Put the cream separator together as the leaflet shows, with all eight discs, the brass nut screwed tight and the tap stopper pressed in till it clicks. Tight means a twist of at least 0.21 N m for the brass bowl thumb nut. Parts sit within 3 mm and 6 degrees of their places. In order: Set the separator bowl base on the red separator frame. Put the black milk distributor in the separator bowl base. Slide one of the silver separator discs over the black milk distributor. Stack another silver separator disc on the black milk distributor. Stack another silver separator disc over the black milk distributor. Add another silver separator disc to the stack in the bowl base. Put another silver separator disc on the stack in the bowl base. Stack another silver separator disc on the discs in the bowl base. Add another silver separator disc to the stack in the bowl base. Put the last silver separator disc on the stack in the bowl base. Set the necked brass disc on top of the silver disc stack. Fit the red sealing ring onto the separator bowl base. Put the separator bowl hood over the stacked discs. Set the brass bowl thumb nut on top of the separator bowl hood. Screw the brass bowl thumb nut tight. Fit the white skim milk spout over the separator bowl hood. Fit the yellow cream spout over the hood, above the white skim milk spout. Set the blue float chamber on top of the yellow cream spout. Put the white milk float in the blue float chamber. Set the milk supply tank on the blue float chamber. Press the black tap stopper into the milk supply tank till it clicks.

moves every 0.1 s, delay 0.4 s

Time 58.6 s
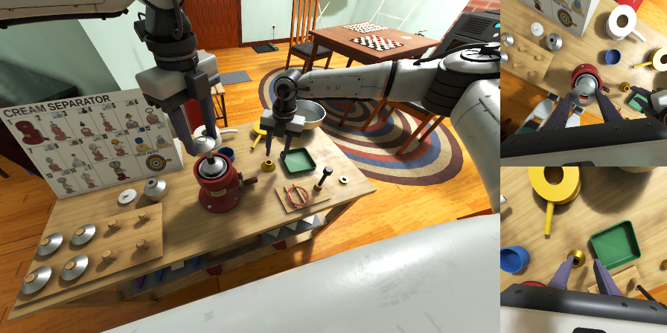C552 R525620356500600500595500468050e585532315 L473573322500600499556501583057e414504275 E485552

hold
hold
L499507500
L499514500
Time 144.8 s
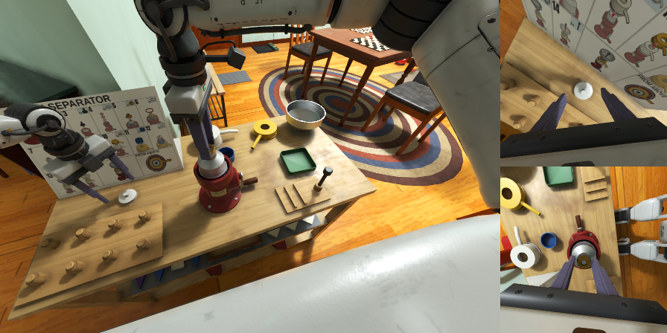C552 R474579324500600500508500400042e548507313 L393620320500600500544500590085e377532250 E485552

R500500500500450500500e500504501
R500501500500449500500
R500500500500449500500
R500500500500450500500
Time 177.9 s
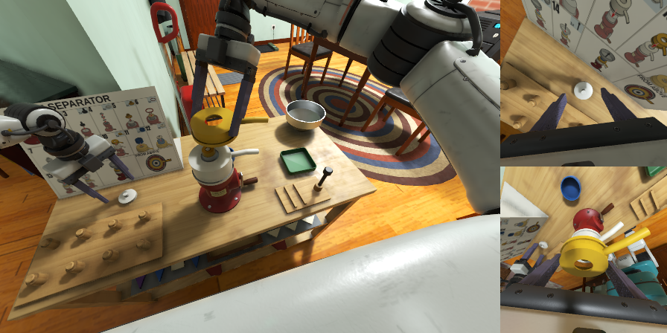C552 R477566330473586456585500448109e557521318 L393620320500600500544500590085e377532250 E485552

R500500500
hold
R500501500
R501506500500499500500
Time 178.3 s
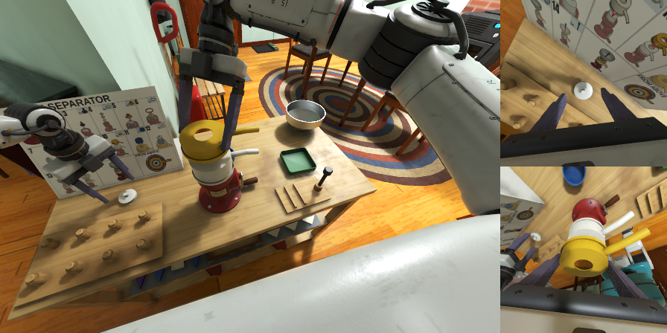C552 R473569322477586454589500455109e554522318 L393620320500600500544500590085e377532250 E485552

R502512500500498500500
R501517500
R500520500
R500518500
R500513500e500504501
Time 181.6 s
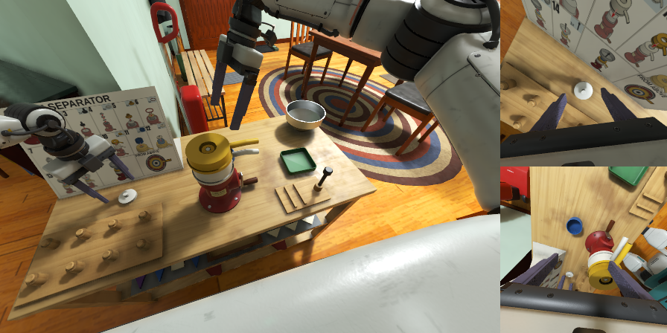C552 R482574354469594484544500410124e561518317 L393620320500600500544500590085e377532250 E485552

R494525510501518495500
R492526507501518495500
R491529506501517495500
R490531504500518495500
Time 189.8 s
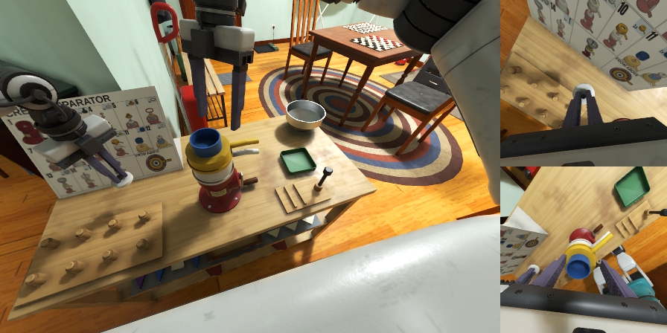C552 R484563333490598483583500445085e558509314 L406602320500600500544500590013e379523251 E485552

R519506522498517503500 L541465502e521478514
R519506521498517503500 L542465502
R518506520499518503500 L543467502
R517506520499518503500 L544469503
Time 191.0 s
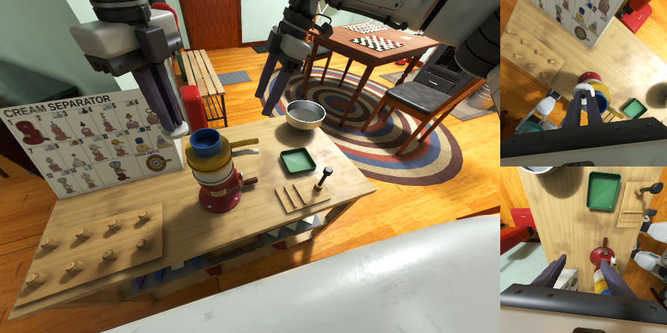C552 R510570362466594495515500401085e584516312 L462557323499600500545501590013e410499270 E485552

R516506519501518503500e513499493 L501502500
R517506520501518503500e511499494
R517507520501518503500
R517508519502518503500
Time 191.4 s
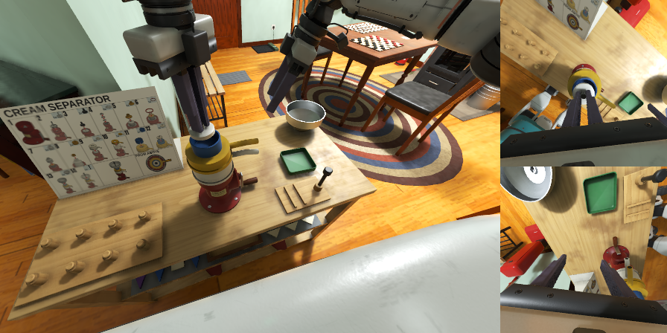C552 R517573371462592504488499401085e591518310 L474560323500600500544501590013e418500274 E485552

R517507519502518503500
R518507520502518503500
R519508521502518502500
R518508520502517502500
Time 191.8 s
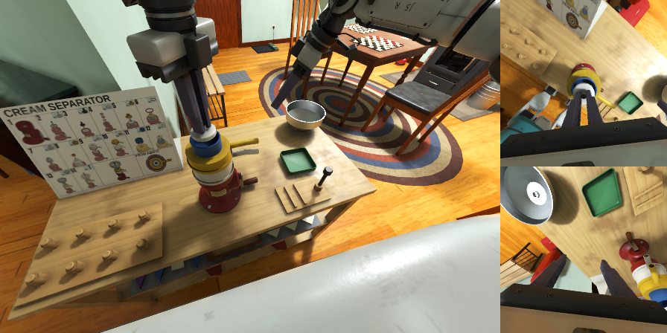C552 R525576380460590516461499408085e596519308 L474561323500600500544500590013e418500274 E485552

R519508520503518502500
R520509521503518502500
R520509521503518502500
R521511521503518502500
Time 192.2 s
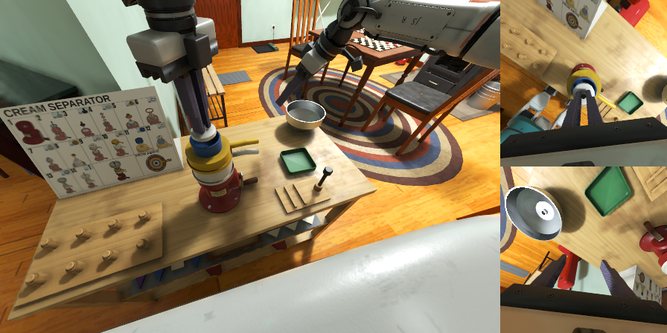C552 R533579389463588530437500423085e600520306 L474561323500600500545500590013e418500274 E485552

R521511522503518502500
R523512523503518501500
R523513523503517501500
R525515524504518501500
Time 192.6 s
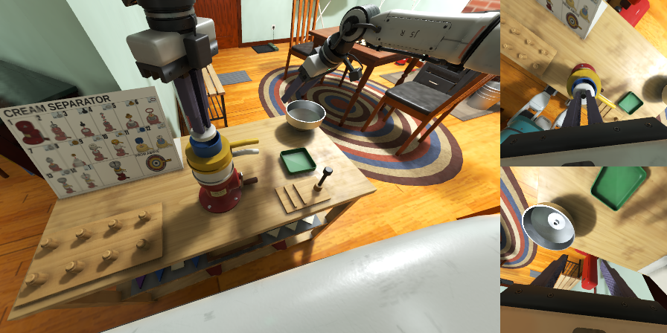C552 R541583398470586542418500443085e601522306 L474561323500600500545500590013e418500274 E485552

R526519525504518500500e489505507
R526524525503517500500e484507510
R523525522503513500500
R515525515502507500500
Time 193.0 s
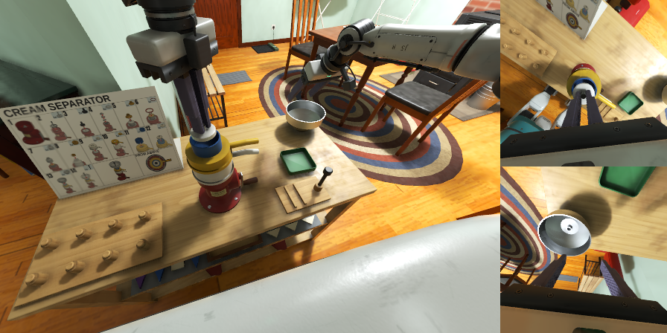C552 R551589408481583553405499467085e600524307 L474561323500600500545500590013e418500274 E485552

R508519507
R503508502
hold
hold
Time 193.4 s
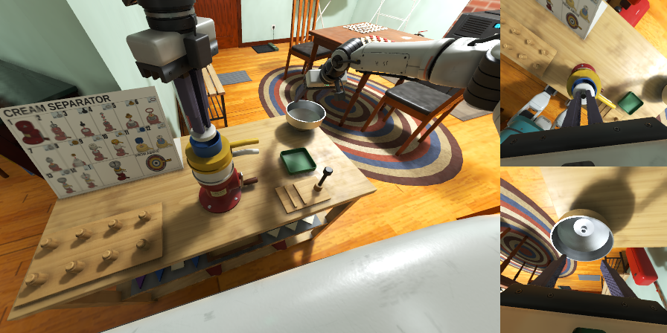C552 R563599418495580559400500492085e594527311 L474561323500600500545500590013e418500274 E485552

hold
R499510497500500500460 L499506501
R497520494500500500460 L498512501
R498527495500500500460 L499518501
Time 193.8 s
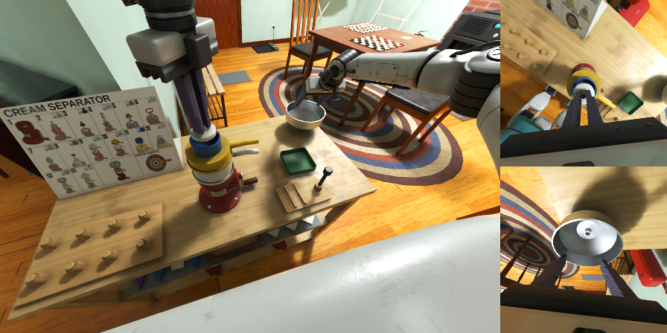C552 R565604420496580560400500494085e593530312 L474561323500600500545500590013e418500274 E485552

R499530498 L500520500
R500534500 L500517500
R500534500500500500478 L500512500
R500529500 L500506500
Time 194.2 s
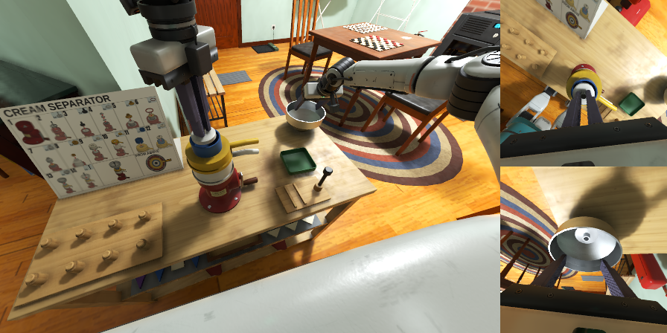C552 R564609419496580560400500494085e593532312 L474564323500600500545500589013e417501274 E485552

R500521500 L500502500
R500511500
hold
hold
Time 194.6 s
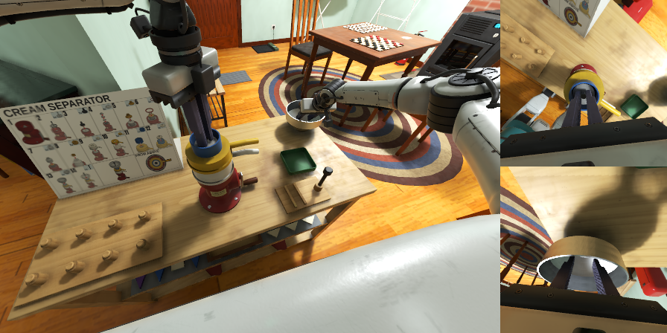C552 R564624418496580560400500494045e590539313 L474571323500600500544500590013e416504275 E485552

hold
hold
hold
R500500500500500500460 L500501500500500500513
hold
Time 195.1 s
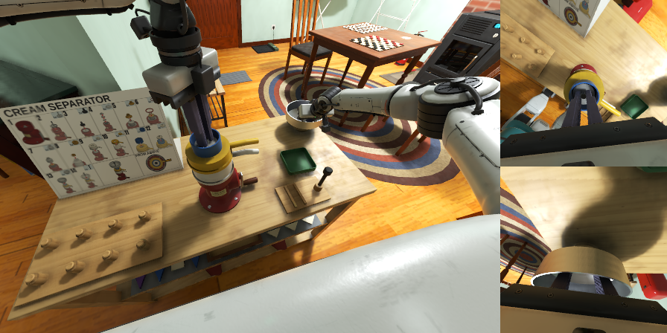C552 R564628419496580560400500494042e588543313 L474571323500600500544500590013e416504276 E485552

hold
hold
hold
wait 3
R500493500 L500494500
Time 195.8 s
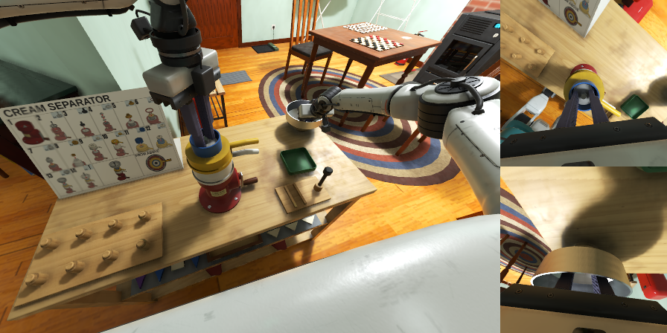C552 R564628418496580560400500494022e588542313 L474571323500600500544500590026e416504275 E485552

R499482499 L500482500
R494467495501498500500 L497476497
R486456487501493500500e519470492 L491477492e494487491
R479454479500488500500 L480481486e483488485
R474457474500484500500 L469486478
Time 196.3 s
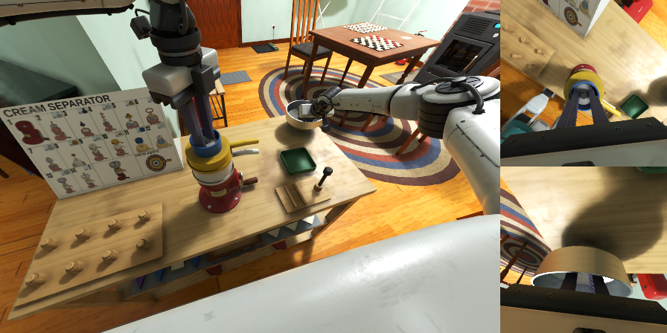C552 R564628418496580560400500494021e589542313 L474570323500600500544500590026e416504275 E485552

R472463472500482500500 L462490472
R472466472500481501500 L459494470
R473470473500481501500 L458498469
R473473474501481500500 L458501470e463505467
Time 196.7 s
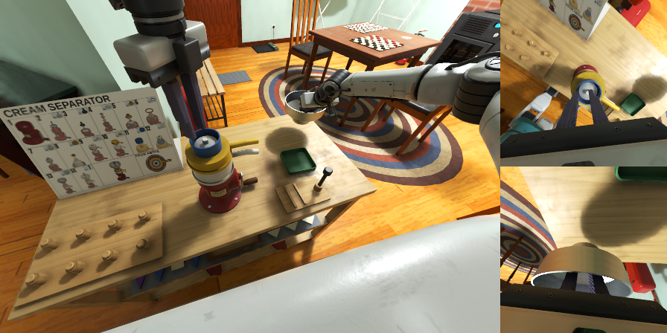C552 R557610411489580559402500481021e599529308 L467560319500600500544500590026e409499268 E485552

R473475474501481500500 L459504470e466507466
R474476475500481501500 L460508471e469511466
R475478475500481501500 L466512476
R476479476500481500500 L477514483
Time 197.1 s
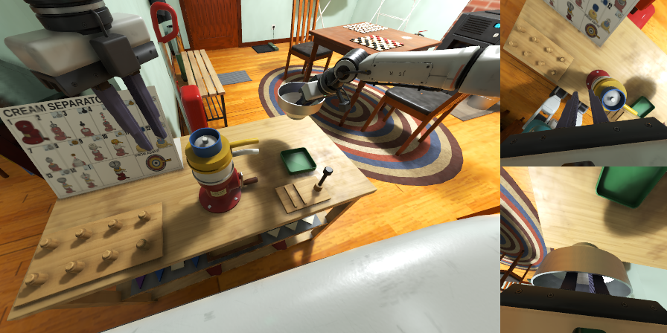C552 R545596399472580553411500454021e606525302 L449558306500600501545499590026e391500254 E485552

R476480476500481500500 L488512490
R476480476500481501500 L495506496
R476481476500481501500
R477482476501481500500e496494502
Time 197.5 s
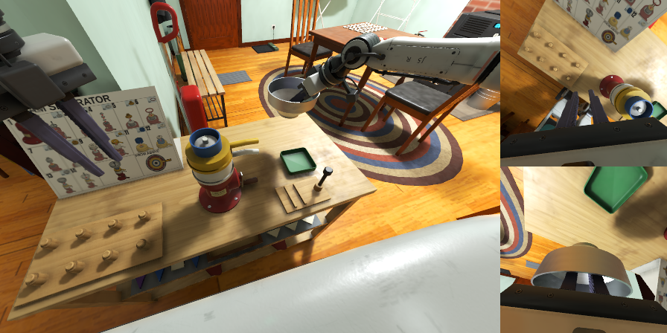C552 R536588389460580544426500433021e609524300 L435561296500600501544499590026e381504243 E485552

R477483476501481500500
R477482475500482501500 L500500500
R476483475499482501500
R476484475500481500500
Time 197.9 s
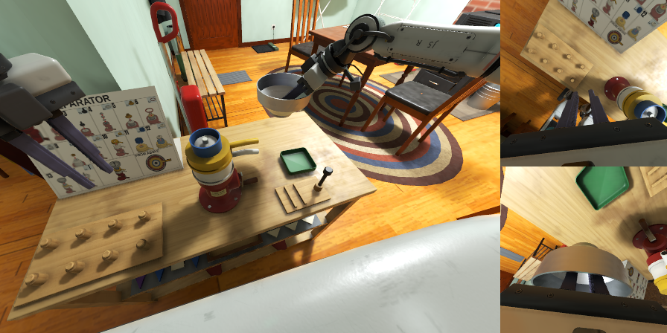C552 R524579377447580529452500412021e608523301 L431564293500600500544500590026e378506241 E485552

R476484475500481500500
R476483474500482500500
R475483473500482500500
R474484472500481501500
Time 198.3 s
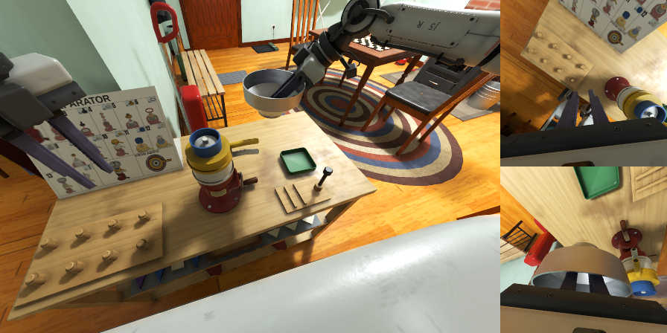C552 R515573368442580514476500403021e605522303 L431564293500600500544500590026e378506241 E485552

R473485471500481501500
R472485470500482500500e477490509
R470484467500482500500
R468484465500482501500
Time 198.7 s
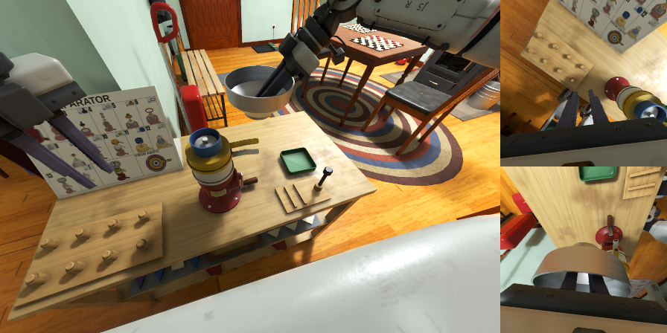C552 R502566354441580495509500400021e596520308 L431564293500600500544500590026e378506241 E485552

R466486463500483501500
R465489462500485501500
R469496467500489500500
R478505477500495500500
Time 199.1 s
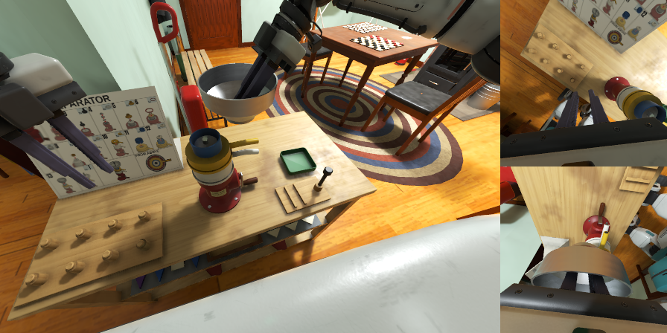C552 R491560342444580480534500406021e588517311 L431564293500600500544500590026e379506241 E485552

R488507487
R496503495499500501500
hold
hold
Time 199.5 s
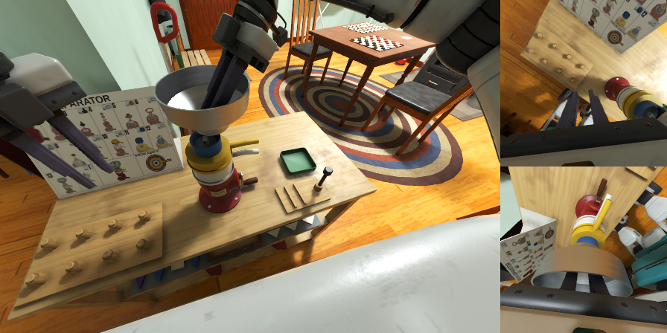C552 R476556326450580468554500416021e576515315 L431564293500600500544500590026e379506241 E485552

R501505500
R502510500e503502500
R502512500e503502500
R501508501
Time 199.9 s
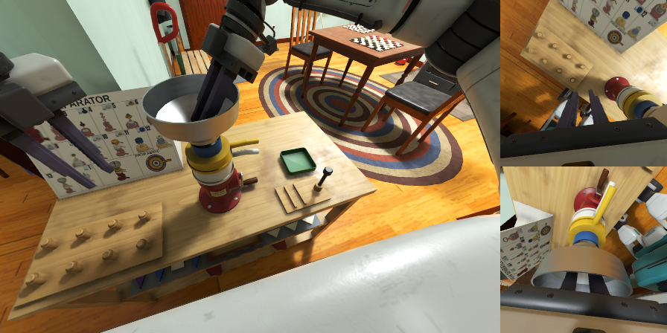C552 R473559323450580467555500417021e574516315 L431564293500600500544500590026e378506241 E485552

R501505500
hold
hold
R500501500500500500529 L500500500500500500540
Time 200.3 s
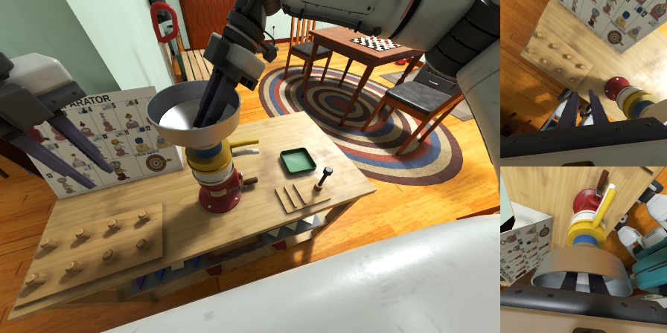C552 R473563323450580467555500417021e575517315 L431564293500600500544500590026e378506241 E485552

L500500500500500500540
L500500500500500500540
L500500500500500500540
L500500500500500500529
hold
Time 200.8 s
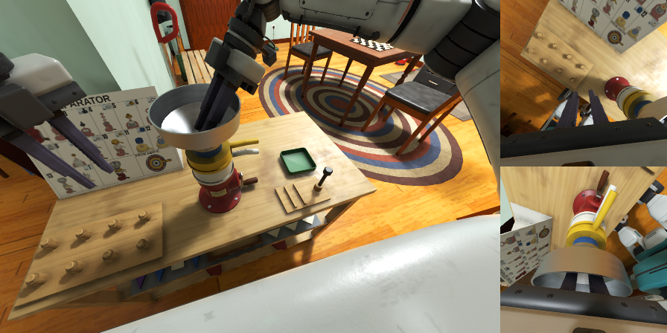C552 R473564323450580467555500416021e575518315 L431564293500600500544500590030e378507241 E485552

hold
hold
R500493500 L497498499
R500481500 L491496497
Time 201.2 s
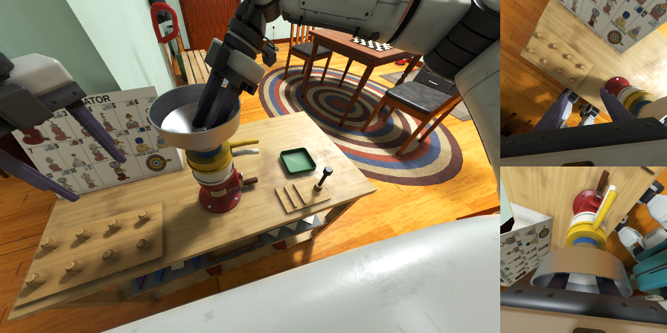C552 R473564323450580467555500416050e575518315 L431564293500600500544500590080e378507241 E485552

R502468500501500499500 L487497496
R507459500501500498500 L487501495
R518458500502501497500 L490504496
R531464501503501495500
R543476502504501494500e523483487
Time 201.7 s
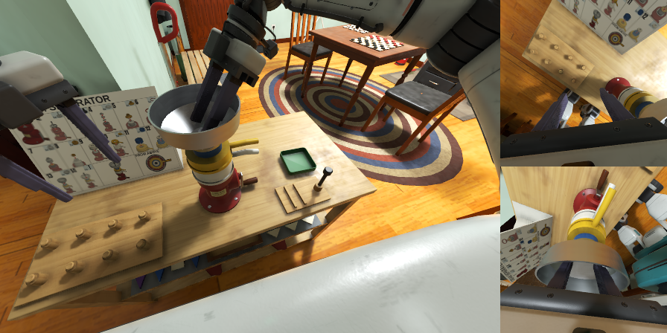C552 R473559323450580467555500416050e575516315 L429563292500600500544500590080e378507239 E485552

R550491502504502493500e531490486
R553503502504502492500e534498486
R553511503505501492500e532502487
R552517503505501491500e532505486
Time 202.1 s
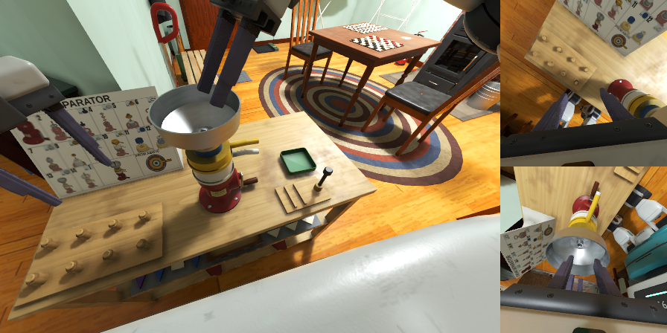C552 R484542324454584471554500416050e578508312 L425564291500600500544500590080e376509236 E485552

R550522502505502490500e530507486
R549525502505502490500e528509486
R548528503505502490500e526511486
R546530503505502490500e525513485
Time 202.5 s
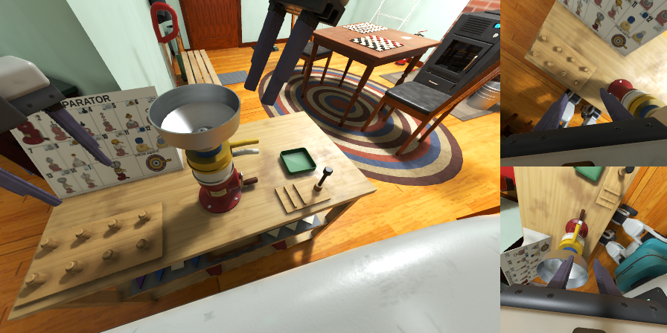C552 R507544325463591479551501414050e592506305 L425564291500600500544500590080e376509236 E485552

R544532502504501491500e523513485
R542534502504501491500
R540536502505502491500
R538538502504502491500
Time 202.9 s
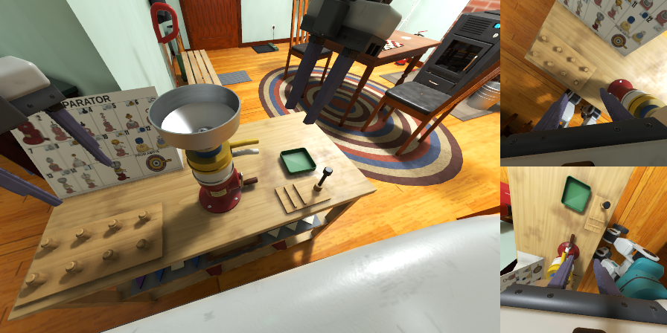C552 R529555326476596487548501412050e606510299 L425564291500600500544500590080e376509236 E485552

R535541502503502492500
R530543502503501493500
R524544501503501494500
R517541501503501495500
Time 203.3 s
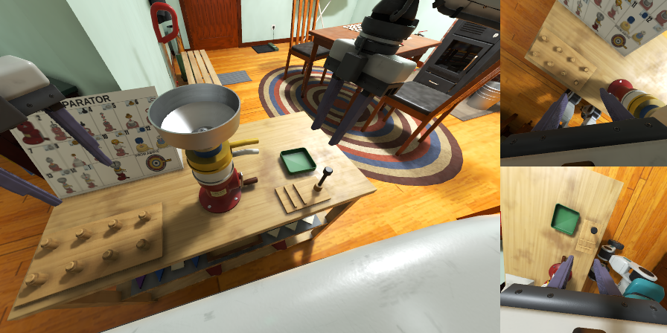C552 R549573327490599495546500411050e618519290 L425564291500600500544500590080e376509236 E485552

R510534501
R504522500
R501509500
hold
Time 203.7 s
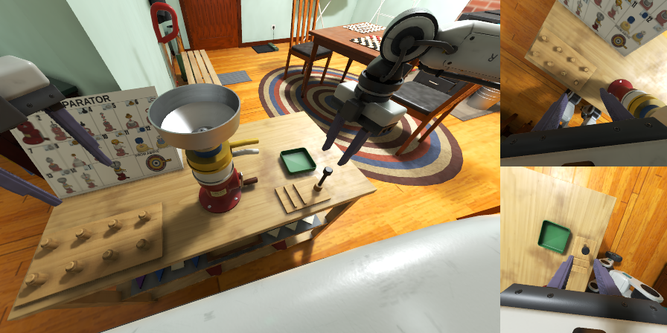C552 R560592327499600500544500410050e623527285 L425564291500600500544500590080e376509236 E485552

hold
R500509499e498497501
R500519499e498501502
R499520500e499504502
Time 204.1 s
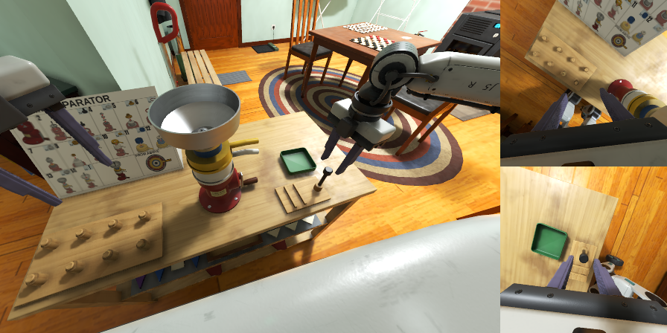C552 R561598327500600500544500410050e624529285 L425564291500600500544500590080e376509236 E485552

R500517500
R500510500
hold
hold
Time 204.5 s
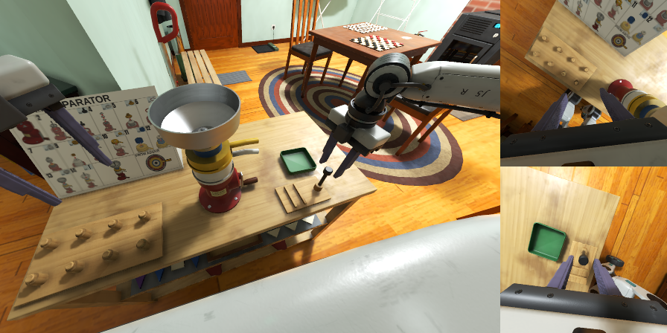C552 R561605327500600500544500410050e623529285 L425564291500600500544500590080e376509236 E485552

hold
R500500500500500500460
R500500500500500500460
R500500500500500500460
hold
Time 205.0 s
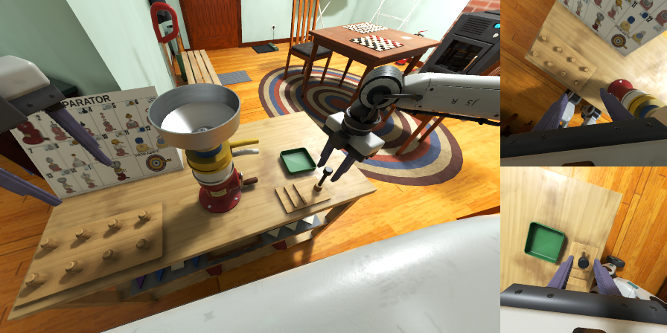C552 R561607327500600500544500410050e623530286 L425564291500600500544500590080e376509237 E485552

R500500500500500500460
R500500500500500500474
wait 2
R500493500
R500482500
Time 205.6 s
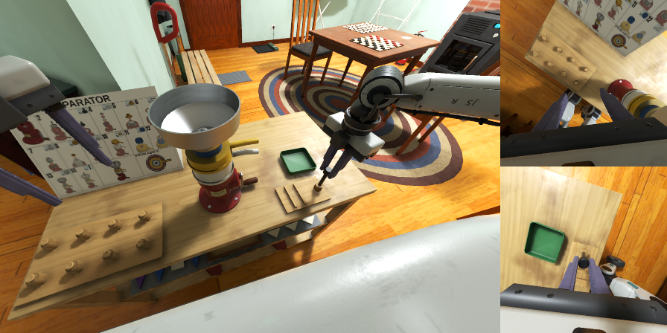C552 R561607327500600500544500410025e623530286 L425564291500600500544500590080e376509236 E485552

R498469500
R496458500
R491452500
R485451500
R480452499e484476514
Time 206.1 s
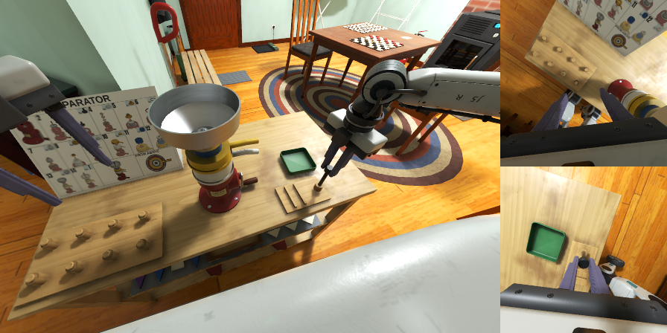C552 R561602327500600500544501410025e624528285 L425564291500600500544500590080e376509236 E485552

R476453499e480473515
R473454499e477474516
R471456499e475474515
R470457499
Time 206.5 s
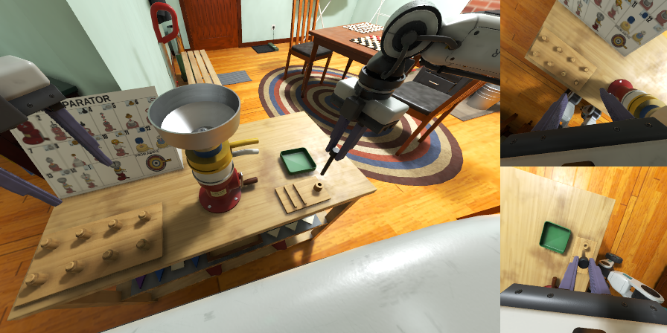C552 R556581327500600500544501410025e619520289 L425564291500600500544500590080e376509237 E485552

R469458499
R467459498
R465460498
R464461499500500500500e463468503
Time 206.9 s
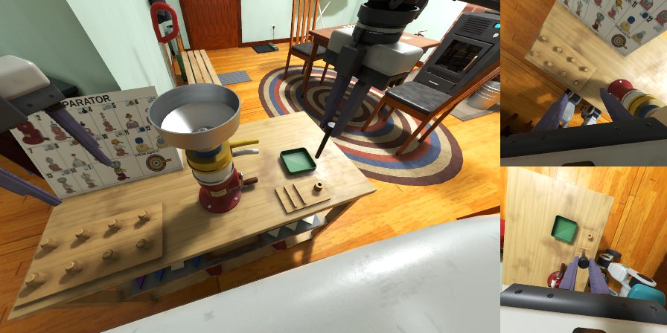C552 R545562326500600500544500410025e611511294 L425564291500600500544500590080e376509237 E485552

R463463499e461465498
R461464499e460467494
R460466499e458470492
R459468499e455477494
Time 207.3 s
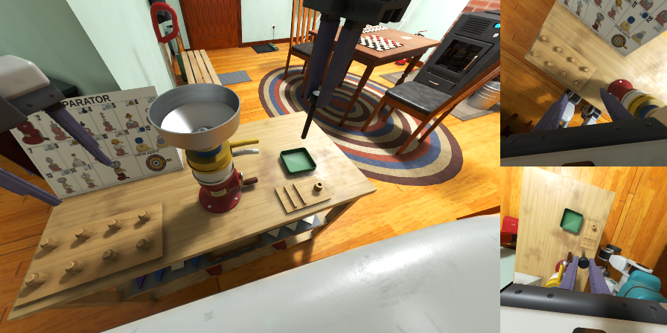C552 R529541326500600500544500410025e593496299 L425564291500600500544500590080e376509237 E485552

R457470498e451480492
R454474498e448483489
R452479498e445490490
R451491499e446499493
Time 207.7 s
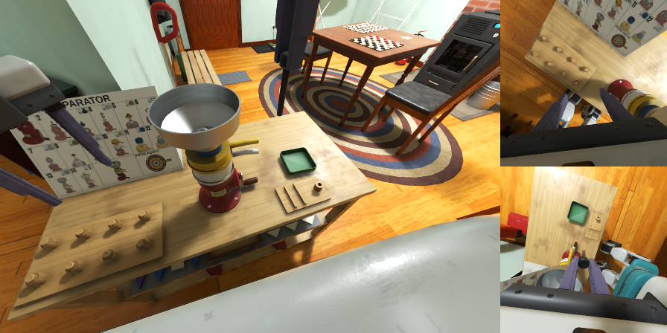C552 R514528325500600499544499410025e578485297 L425564291500600500544500590080e376509237 E485552

R452506499
R460522499
R472536500
R484540501
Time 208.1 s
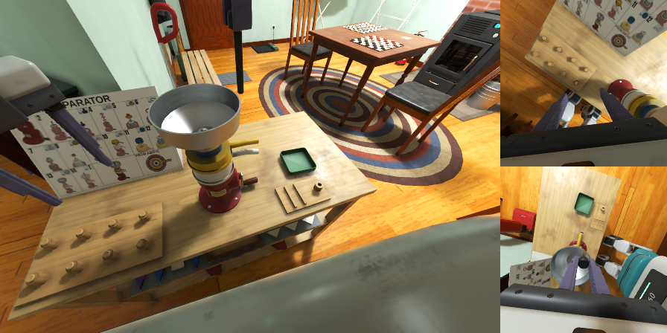C552 R493516324500600500544499410025e554479294 L425564291500600500544500590080e376509237 E485552

R493536501
R498525500
hold
hold
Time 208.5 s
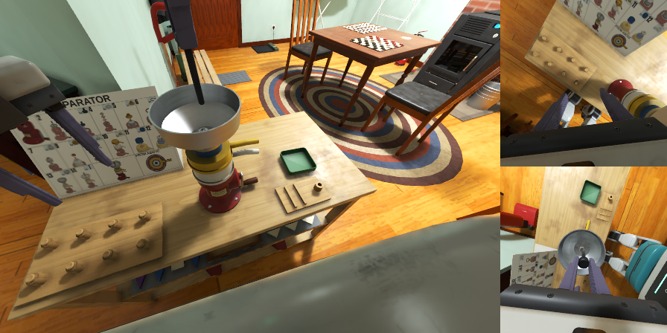C552 R476524324501600500544500410025e540482294 L425564291500600500544500590080e376509237 E485552

R500500499
hold
hold
R501504500
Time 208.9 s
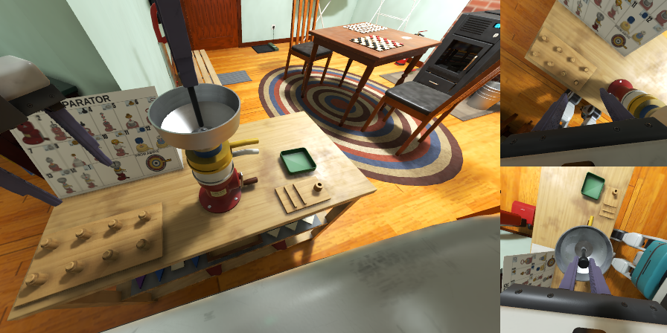C552 R474535324500600500544500410025e542485298 L425564291500600500544500590080e376509236 E485552

R501508500
R501512501
R500514501
R500511500
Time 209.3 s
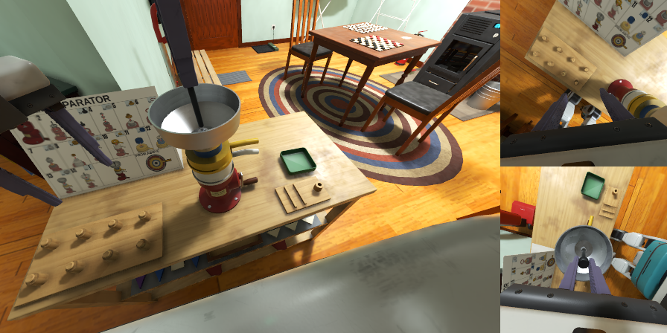C552 R474535324500600500544500410025e542485298 L425564291500600500544500590080e376509236 E485552

R500508500
R500507500
R500507500
R500509500e501499500
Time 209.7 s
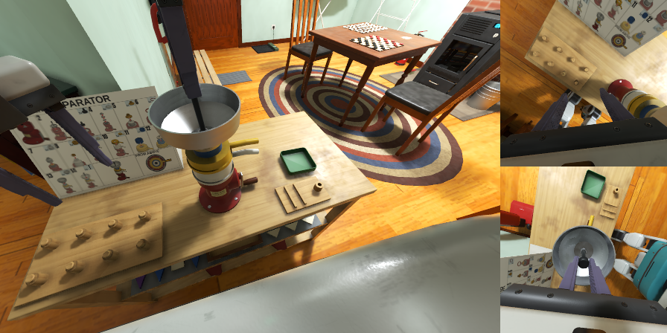C552 R474541324500600500544500410025e544487299 L425564291500600500544500590080e376509236 E485552

R500511500
R500513500
R500514500
hold
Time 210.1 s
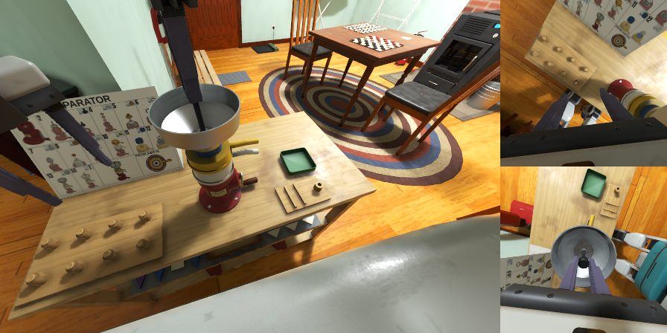C552 R474542324500600501544501410025e544487300 L425564291500600500544500590080e375509237 E485552

hold
R500510501
R500506500
R500502500
R500499500
R500497500
